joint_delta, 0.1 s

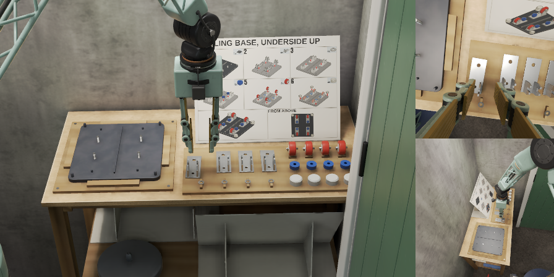R joints 46 41 110 0 29 -46, 532 -529 102, 0 0 -100, 0 -100 0, 42. Torso joints 145. Base. Camera -916 -568 1145, 81 1 -58, 0 -100 -2

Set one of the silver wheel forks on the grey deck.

R499488519500492506500 B500500500
